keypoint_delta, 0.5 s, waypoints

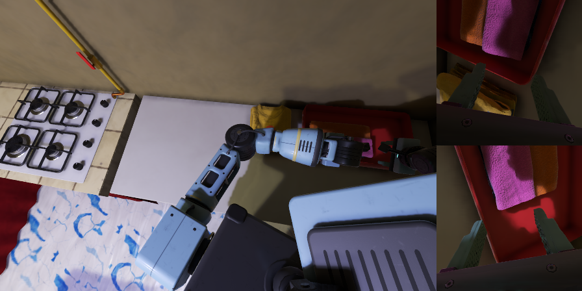R 536 765 236, 6 92 40, 14 -40 90, 62. L 322 769 269, 6 91 41, -14 42 -90, 60. Base. Camera 898, -10 93 35, 99 11 0

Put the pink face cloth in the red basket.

R457491427503509510519461545 L459511433506508520519447554 B500500500
